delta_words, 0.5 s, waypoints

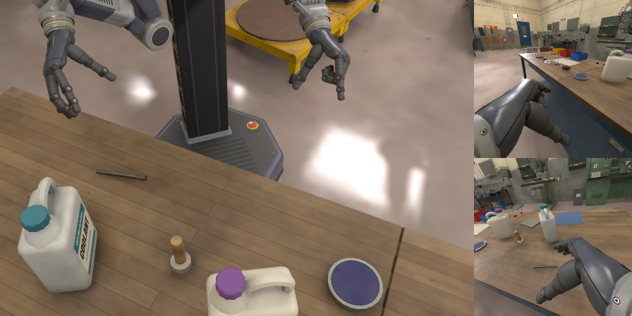R -298 552 673, 64 70 -32, -42 -3 -91, 96, tips 15 -12 123, 21 106 124, 4 106 125, -13 107 122, -28 104 102. L 178 600 735, -29 72 -63, -73 26 63, 72, tips 15 12 123, 16 -105 124, 6 -44 74, -10 -40 66, -22 -39 60. Camera 705, 0 75 66, 100 1 0

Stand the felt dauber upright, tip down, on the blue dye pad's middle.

R left 1 down 35 L right 1 down 35 tipaway 0 close 1t500500500i500500500m500500501r500500500l501500500
